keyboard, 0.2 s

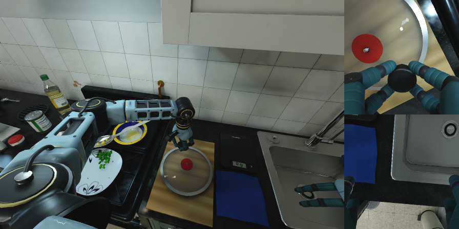R 460 467 147, 2 98 17, 99 1 -14, 112, tips 18 -71 128, 19 71 128, -19 71 129, -19 -71 128. L 44 546 408, 0 100 1, -68 -1 74, 16, tips 19 17 129, 19 -15 130, -19 -16 130, -19 18 130. Base. Head 33 41. Camera 660, 0 66 75, 100 0 0

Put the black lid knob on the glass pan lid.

L> d8 s27 q12 x15
